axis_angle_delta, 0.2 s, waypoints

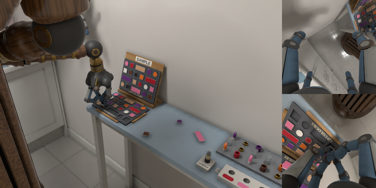R 478 -51 49, 10 -3 -99, 25 97 0, 7, tips 0 -9 179, 34 0 132, 0 17 178, 17 0 149. L 642 258 329, 0 0 -100, 0 -100 0, 195, tips 0 110 179, 110 0 179, 0 -110 179, -110 0 179. Base. Camera -353 -693 709, 76 39 -52, 46 -89 0

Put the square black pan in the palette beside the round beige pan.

right position: 0.0 0.1 -0.4; rotation: 0.61 -0.78 0.11 0.3; gripper: 0.0; thumb: 0.0 0.5 -0.3; index: 0.0 0.0 0.0; middle: 0.0 -0.8 -0.5; ring: 0.0 0.0 0.0
left position: 0.0 0.0 0.0; rotation: 0.81 -0.31 0.49 0.1
base: 0.0 0.0 0.0
